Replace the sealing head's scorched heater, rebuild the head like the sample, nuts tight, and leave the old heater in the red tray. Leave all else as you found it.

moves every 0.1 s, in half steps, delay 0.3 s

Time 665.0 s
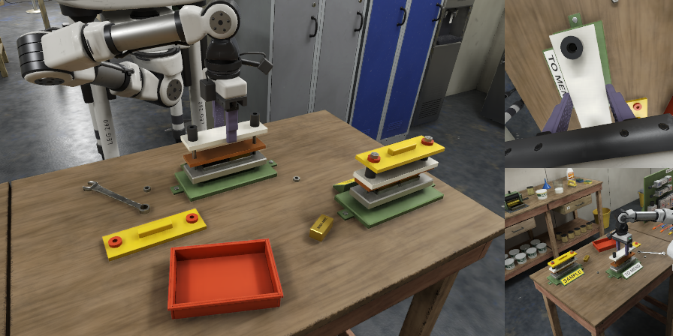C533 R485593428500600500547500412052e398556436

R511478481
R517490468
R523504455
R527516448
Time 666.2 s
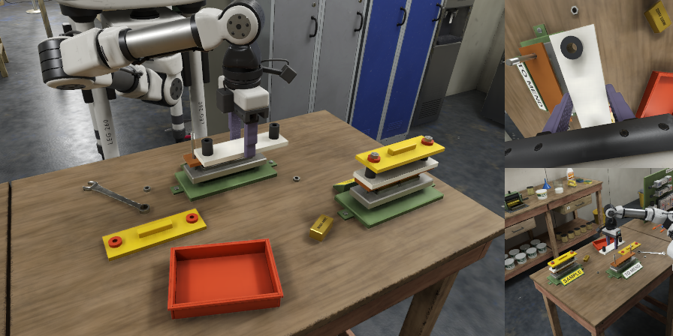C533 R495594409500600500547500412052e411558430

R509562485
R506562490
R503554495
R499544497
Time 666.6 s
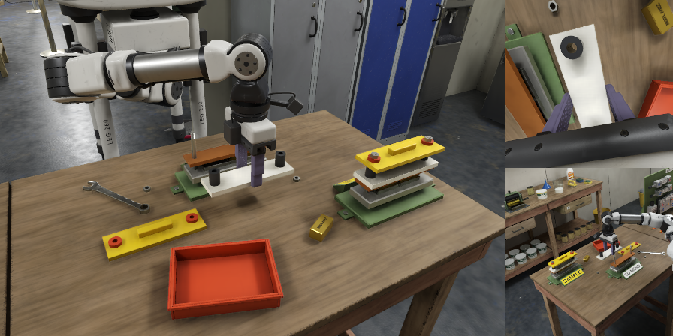C533 R498607403500600500547500412052e413564427

R501532498
R500520500
R500510500
hold
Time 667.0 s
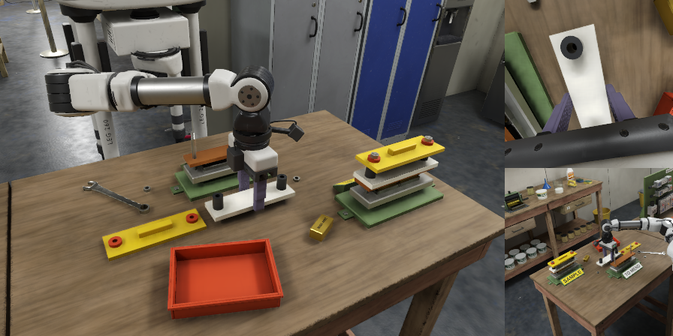C533 R499619401500600500547500412052e413570425

hold
R500498500
hold
hold
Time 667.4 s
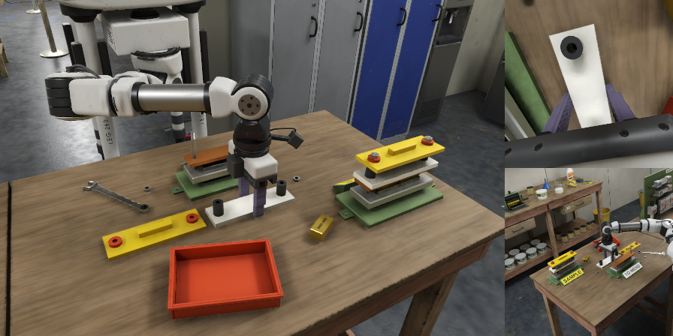C533 R499621401500600500547500412052e413571424

hold
R500500500500500500510
hold
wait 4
R500496500
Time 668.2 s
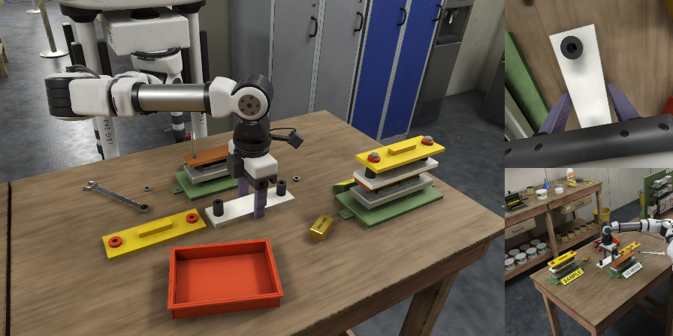C533 R499621401500600500547500412062e413571424

R500484500
R497466505
R490440517
R482420533
R475414548
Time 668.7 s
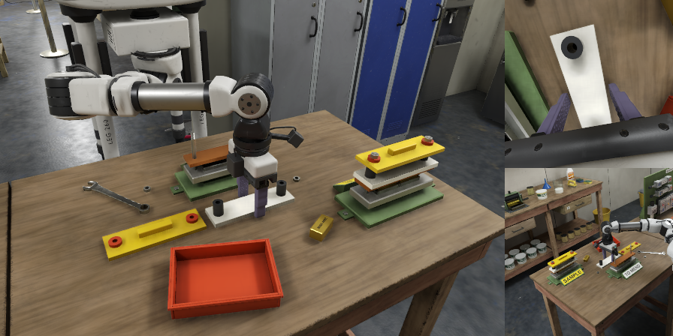C533 R499620401500600500547500412062e413571424

R469416558
R466420564
R466424568
R466432568
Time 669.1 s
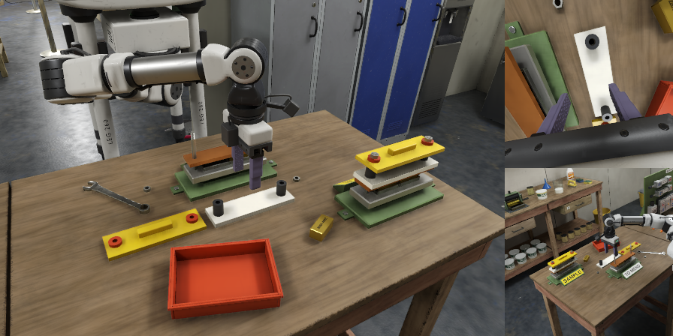C533 R496605407500600500547500412062e410563428

R468446560
R475468545
R484486530
hold
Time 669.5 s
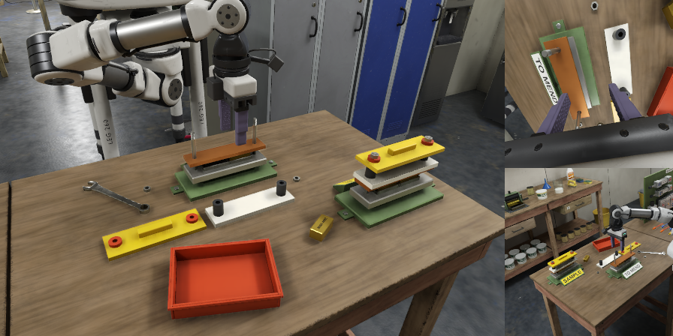C533 R489589421500600499547500412062e403555434

hold
hold
R500500500
R500502500500500500491
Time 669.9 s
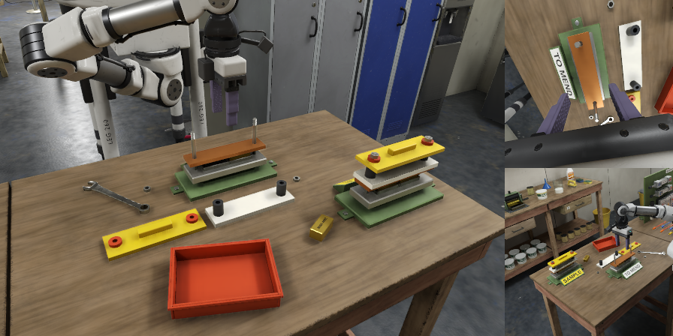C533 R485585428500600500547500412062e400553437

R500516500
R500538500
R500566500
R500586500
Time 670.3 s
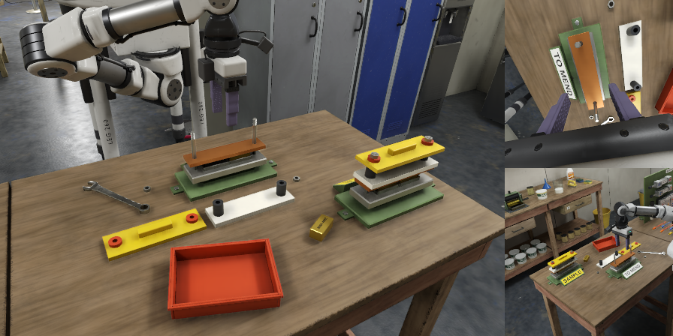C533 R485585428500600500547500412062e400553437

R500582500
R500560500
R500532500
hold
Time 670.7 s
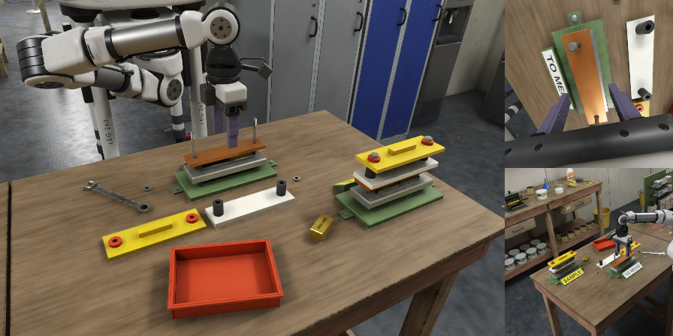C533 R485600428500600500547500412062e398559435

hold
hold
hold
hold
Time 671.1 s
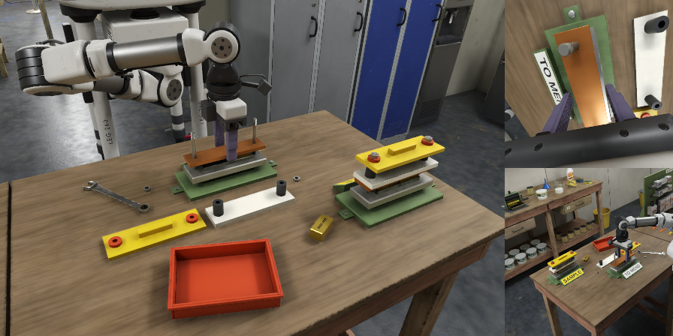C533 R485605428500600500547500412053e397562434

R500500500500500500480
hold
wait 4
R500496500
R500484500
